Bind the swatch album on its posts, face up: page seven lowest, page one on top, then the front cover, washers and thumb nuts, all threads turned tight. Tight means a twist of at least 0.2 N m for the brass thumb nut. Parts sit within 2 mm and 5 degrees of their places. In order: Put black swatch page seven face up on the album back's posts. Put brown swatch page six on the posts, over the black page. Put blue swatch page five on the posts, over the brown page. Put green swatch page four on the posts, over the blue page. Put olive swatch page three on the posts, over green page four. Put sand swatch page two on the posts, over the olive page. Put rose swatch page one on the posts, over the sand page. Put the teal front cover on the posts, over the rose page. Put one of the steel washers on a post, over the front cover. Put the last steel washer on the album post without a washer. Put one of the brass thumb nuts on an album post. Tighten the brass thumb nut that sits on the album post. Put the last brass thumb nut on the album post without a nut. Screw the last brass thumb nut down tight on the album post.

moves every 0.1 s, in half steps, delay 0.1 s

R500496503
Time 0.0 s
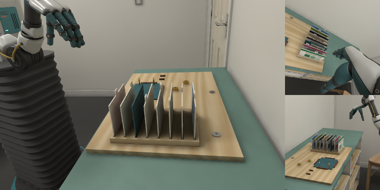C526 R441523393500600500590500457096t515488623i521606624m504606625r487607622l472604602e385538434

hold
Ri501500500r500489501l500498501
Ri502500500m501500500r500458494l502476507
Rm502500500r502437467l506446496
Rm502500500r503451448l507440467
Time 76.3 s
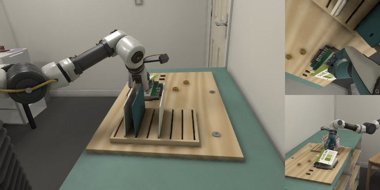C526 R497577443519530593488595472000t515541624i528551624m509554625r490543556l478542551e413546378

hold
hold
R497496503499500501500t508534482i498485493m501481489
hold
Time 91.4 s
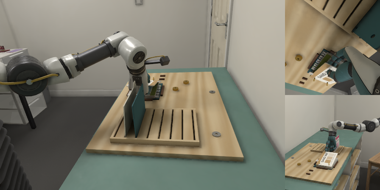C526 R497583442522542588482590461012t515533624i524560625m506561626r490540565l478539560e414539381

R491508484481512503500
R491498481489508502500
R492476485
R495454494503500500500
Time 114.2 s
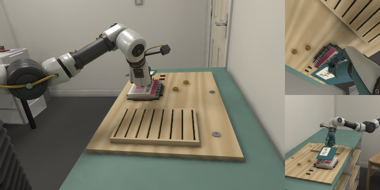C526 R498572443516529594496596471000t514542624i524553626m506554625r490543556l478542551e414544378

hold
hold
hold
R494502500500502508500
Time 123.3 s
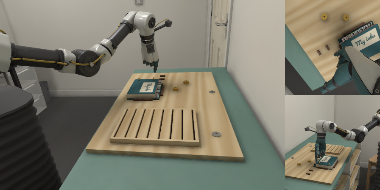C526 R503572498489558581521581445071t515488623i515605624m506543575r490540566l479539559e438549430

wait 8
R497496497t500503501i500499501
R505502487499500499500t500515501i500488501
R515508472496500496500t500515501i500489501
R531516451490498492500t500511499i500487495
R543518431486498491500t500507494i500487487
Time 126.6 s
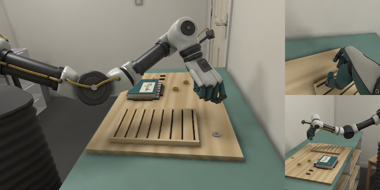C526 R544578390500599515555512417019t517523606i517571607m506543574r490540566l478539560e457556380

R504540445484496501500
R502540458487496498500
R499530472492498500500
R498518480494498500500
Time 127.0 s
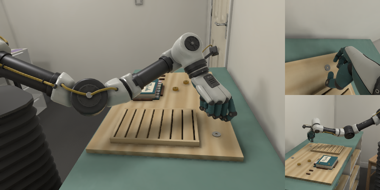C526 R546588376500600502558501419019t517523606i517571607m506543574r490540566l478539560e455560371

R498506491
R497500497
R497496500
hold
hold
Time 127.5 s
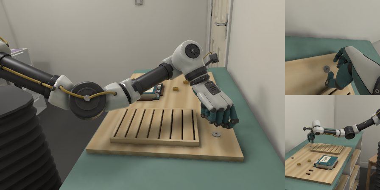C526 R546590374500600500559500419019t517523606i517571607m506543574r490540566l478539560e455560371

R496504498
R496514498
R494526497
R496528498
R496526498
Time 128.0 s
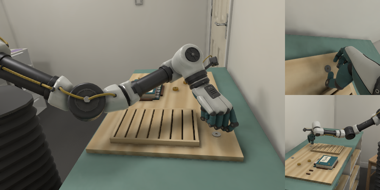C526 R546593373500600500559500419019t517523606i517571607m506543574r490540566l478539560e454562370

R497520500
R497514500
R497508500
R496502498
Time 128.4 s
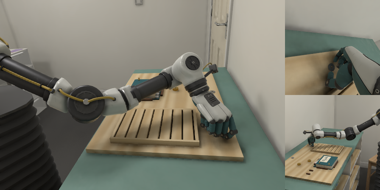C526 R546599373500600500559500419019t517523606i517571607m506543574r490540566l478539560e453563371

hold
hold
Rt500504500i500495500
hold
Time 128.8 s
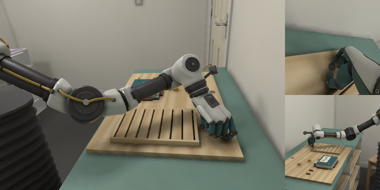C526 R546599373500600500559500419019t517523606i517571607m506543574r490540566l478539560e453563371

Rt500504500
Ri500496500
Rt500502500i500496500
Rt500502500i500496500
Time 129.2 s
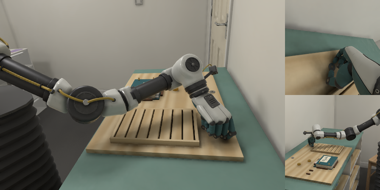C526 R546599373500600500559500419012t517528606i517565607m506543574r490540566l478539560e453563371

Rt500503500i500496500
Rt500500499i500499500
Rt501502499i501497499m500500499r500500498l501500498
R497492500i501497498m500500497r500500497
R497484500t500504499i500496499l500500497
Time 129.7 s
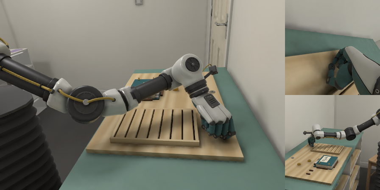C526 R546599373500600500559500419010t518529606i518564608m506543572r490540564l479539558e453563371

R497478500t500504498i501495498m500500497r500500498
R496474501t500505498i501494498m500500497r500501498l500501498
R492470510t500506498i501493497m500500497r500501498l500501498
R489464521i501492497r500501497
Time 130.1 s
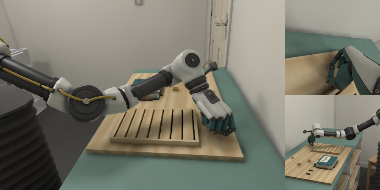C526 R546596374500600500559500419009t518529607i518564608m506543569r490541562l479540556e454562370

R484448539500498503500t500507497m500501498l500501498
R480432553t500508496i502491496m500501498r500501498l500501498
R474426567500496503500
R469434576500496503500t500509496i502490495m500500498r499501498l500500498
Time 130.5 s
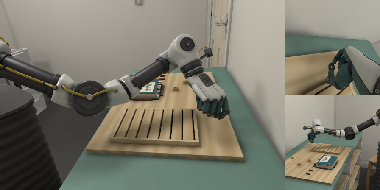C526 R543585382499600500559501420010t518529607i518563608m506544566r490542559l478541553e455561375

R466450588500496503500
R460468596500496506500t500510496m500501498r500501498l500501499
R456484600500494506500
R456492600500494503500
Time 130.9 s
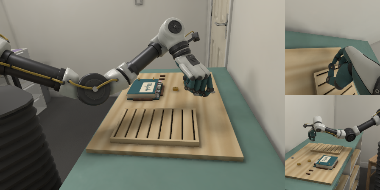C526 R535576401496600500562502422010t518529607i518563608m506545564r490543557l478542552e454560389

R453496600500494500500
R450498600501494501500
R449496598501494501500
R447496597499494501500
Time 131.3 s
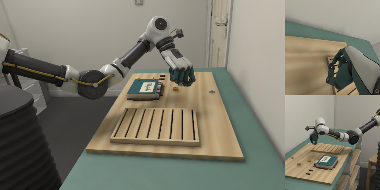C526 R526576422495600500566503425010t518529607i518563608m506545564r490543557l478542552e449561404

R443498598500492500500
R442498596500492500500
R439496593501494499500
R438496592501494499500
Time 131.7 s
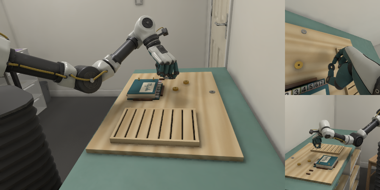C526 R514576443495600499569503428010t518529607i518563608m506545564r490543557l478542552e440561418

R436498590500492497500
R433498590500492497500
R432498586500492497500
R429502583502492496500
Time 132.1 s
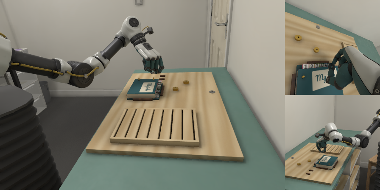C526 R499576464497600499574501432010t518529607i518563608m506545564r490543557l478542552e427559433

R437510571502494496500
R443522560503494497500
R455530543
R466536531501496499500
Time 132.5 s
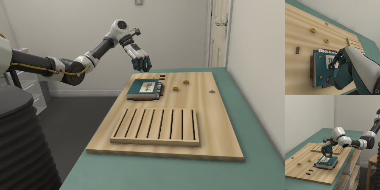C526 R488581477499600500576501435010t518529607i518563608m506545564r490543557l478542552e418560438

R478530520
R484520512
R491506505
hold
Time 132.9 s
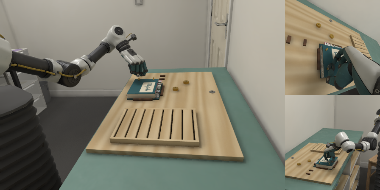C526 R485586480500600500577500436010t518529607i518563608m506545564r490543557l478542552e415561439

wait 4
R500496500t499510495m500500499l500500499
R500496500499500499500
hold
hold
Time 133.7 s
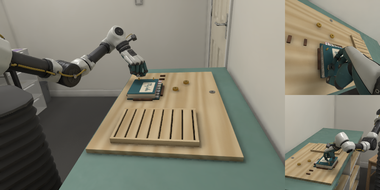C526 R485586480500600500577500436010t518529607i518563608m506545563r490543556l478542551e415561439

R496498501
R496502501
R497504500
R496504498
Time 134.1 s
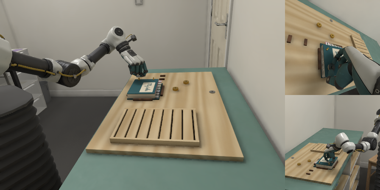C526 R485587480500600499577500436010t517529607i518563608m506545563r490543556l478542551e415561439

R497504497
R497502497
R497502497
R497502497
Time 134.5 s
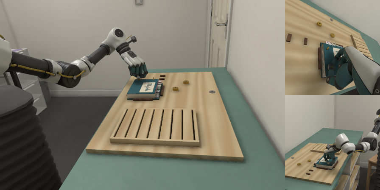C526 R485588480500600500577500436010t517529607i518563608m506545563r490543556l478542551e414562438

R497502497
R497502497
hold
hold
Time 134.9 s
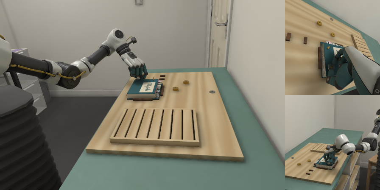C526 R485589480500600500577500436010t517529607i518563608m506545563r490543556l478542551e414563438

hold
R497498500
R497502500t500508496i501492496
R497504500t500503499i500497499
R497504500t500499500i500501500
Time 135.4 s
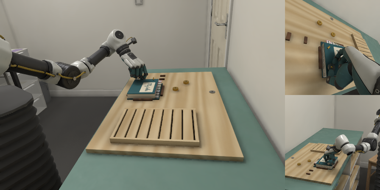C526 R485590480500600499577500436010t518529607i518563608m506545563r490543556l478542551e414563438

R497502500t499496500i500503500
R499500499t500494501i500505500
R499496499t500497500i500505500m500499504r500499502l501498503
R499492499t500498499i500504499m500498507r500497504l500499503
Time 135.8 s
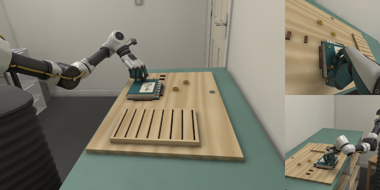C526 R485591480500600499577500436017t517524608i518568608m506545564r490543557l478541551e414563438

R499478499i499502500m500498508r500498506l501497504
R502464493i499502500m500500506r500499504l501499505
R512446484m500500504
R524434473501502501500r500500502l500500503
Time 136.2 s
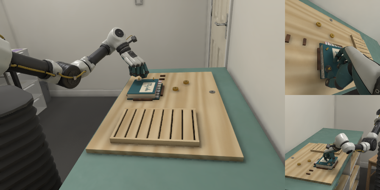C526 R486586479500600500577500436018t517523606i517570608m506543572r490540562l479539557e415562438

R540432458501504504500m500500502r500500502
R551438443r500500502l500500502
R559460431498504504500r500500502
R565476422498504504500
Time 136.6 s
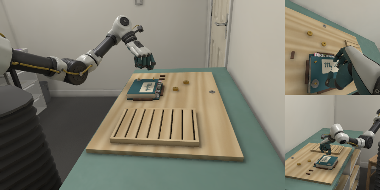C526 R497573467497600500575502434019t517523606i517571608m506543574r490540565l478539560e425558435

R568488417500504506500
R566494413
R562496411501502501500
R559496411501502501500
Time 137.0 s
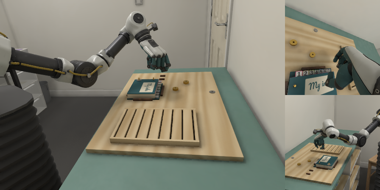C526 R510573452494600500574504433019t517523606i517571608m506543574r490540566l478539560e435558427

R557494408501502501500
R554496405
R551496405500500500500
R547494406
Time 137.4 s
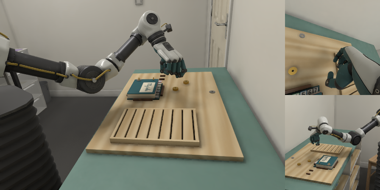C526 R522573432493600501573506432019t517523606i517571608m506543574r490540566l478539560e444560414

R541492414
R532492428501498499500
R521490449
R509490468
